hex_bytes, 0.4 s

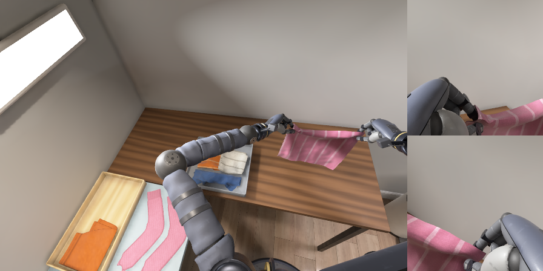R 509 680 468, -20 92 33, 13 -31 94, 0, tips 16 39 123, 17 54 124, 6 45 63, -10 43 56, -22 42 51. L 278 682 525, 79 60 -12, -33 26 -91, 0, tips 13 -43 122, 17 -52 123, 6 -45 63, -10 -43 56, -22 -42 51. Base. Camera 972, -11 78 61, 99 14 0

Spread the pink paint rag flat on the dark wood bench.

800800800800800800FFF800800800800800800800800800800800800800800800800800800800800800FFF800800800800800800800800800800800800800800800800800800
